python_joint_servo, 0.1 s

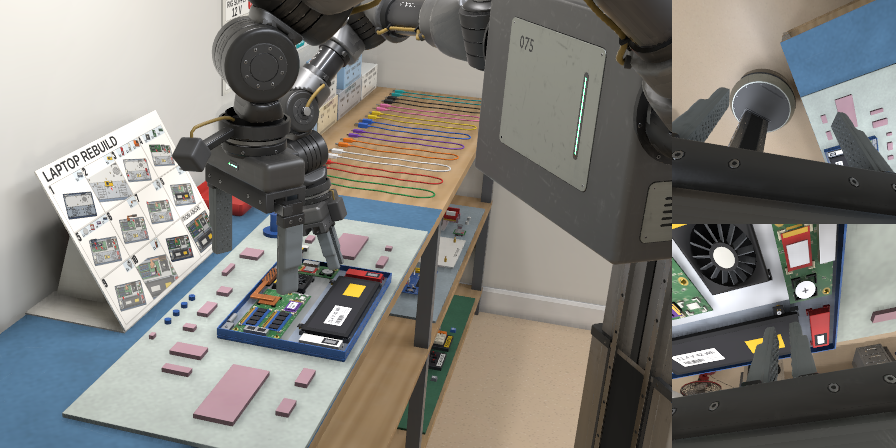R joints 73 82 -117 108 -59 2 -32, 223 -506 65, -28 20 -94, -57 -82 0, 14. L joints 132 6 -138 100 -42 35 -159, 531 123 370, 0 0 -100, 34 -94 0, 110. Torso joints 844. Base. Camera 742 981 766, -31 -88 -37, -95 31 4
right.servo_j([1.272, 1.430, -2.038, 1.889, -1.032, 0.033, -0.567])
right.gripper.move(0.014)
left.servo_j([2.310, 0.107, -2.408, 1.749, -0.736, 0.609, -2.780])
left.gripper.move(0.110)
torso.move(0.844)
base.move(0.000, 0.000, 0.000)

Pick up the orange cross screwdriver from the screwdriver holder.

right.servo_j([1.339, 1.527, -1.987, 1.914, -1.159, 0.068, -0.623])
right.gripper.move(0.030)
left.servo_j([2.311, 0.107, -2.407, 1.751, -0.736, 0.608, -2.778])
